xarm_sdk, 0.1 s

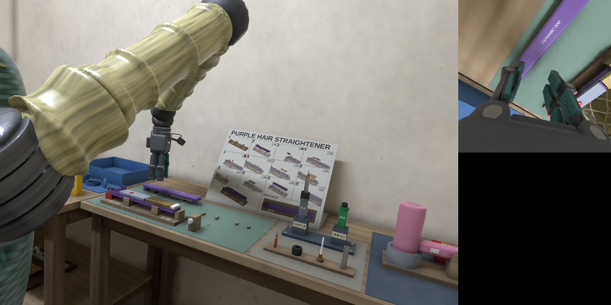R 719 134 86, -1 0 -100, -89 -46 1, 47. Base. Camera -101 -634 368, 85 50 -16, 52 -85 10
arm.set_servo_cartesian([718.9, 134.2, 86.1, 179.4, 0.0, -62.4])
arm.set_gripper_position(360)
base.move(0.0, 0.0, 0.0)

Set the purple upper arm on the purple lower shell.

arm.set_servo_cartesian([734.8, 137.8, 77.9, 179.4, 0.0, -77.9])
